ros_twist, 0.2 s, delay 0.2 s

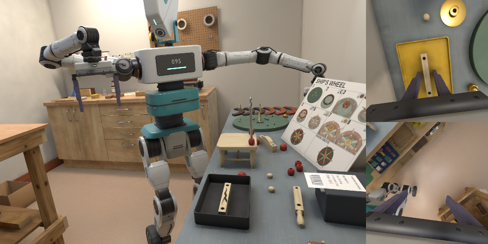R 284 -389 246, 0 0 -100, 0 -100 0, 128. L 387 691 19, 0 0 -100, -64 -76 0, 39. Base. Camera 1256 -456 392, -89 37 -25, 40 91 -9

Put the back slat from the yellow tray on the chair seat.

right_twist: {linear: {x: 0.000, y: 0.000, z: 0.000}, angular: {x: 0.00, y: 0.00, z: 0.00}}
right_gripper: {position: 0.128}
left_twist: {linear: {x: 0.002, y: -0.002, z: -0.002}, angular: {x: 0.00, y: 0.00, z: 0.00}}
left_gripper: {position: 0.003}
cmd_vel: {linear: {x: 0.000, y: 0.000}, angular: {z: 0.00}}
